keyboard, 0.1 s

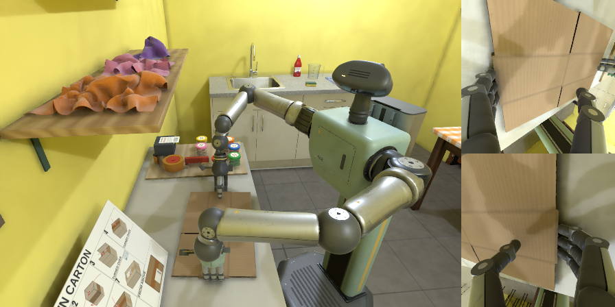R -55 754 949, -1 94 -34, 2 34 94, 61, tips 0 -39 145, 23 40 147, 0 40 147, -23 40 147. L -60 728 588, 1 82 57, 1 -57 82, 126, tips 0 76 145, 23 -75 146, 0 -75 146, -23 -76 146. Base. Camera 786, 0 50 87, 100 1 0

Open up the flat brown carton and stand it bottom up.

R> s6 index 0 -2 0 ring 0 -2 0 L> w1
